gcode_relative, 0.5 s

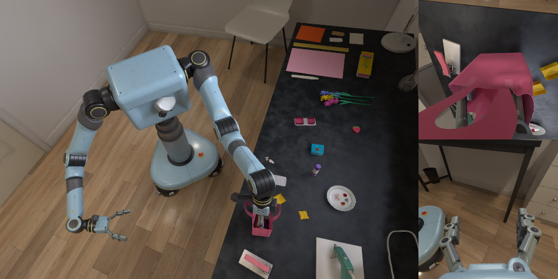R 475 -351 618, 33 90 -30, 94 -32 8, 104. L 768 180 813, 28 -8 -96, -73 63 -27, 42. Camera 938 13 1724, -54 12 -83, 40 91 -12

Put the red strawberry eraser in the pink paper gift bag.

T2 G91 G1 X-3.3 Y-0.2 Z111.2 A-10.3 B-0.3 C-1.6 S30.9
